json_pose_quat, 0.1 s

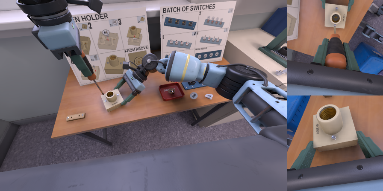R 495 72 26, -32 76 -57, 92 39 -1, 86. L 470 133 226, 0 0 -100, -96 -26 0, 29. Camera 224 -9 426, 54 -7 -84, -13 -99 0
{"right": {"position": [0.495, 0.072, 0.026], "rotation": [0.389, -0.491, -0.737, -0.254], "gripper": 0.086}, "left": {"position": [0.470, 0.133, 0.226], "rotation": [0.002, 0.795, -0.606, 0.000], "gripper": 0.029}}

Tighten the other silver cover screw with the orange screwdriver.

{"right": {"gripper": 0.077}, "left": {"position": [0.476, 0.115, 0.228], "rotation": [0.002, 0.913, -0.407, 0.000], "gripper": 0.001}}
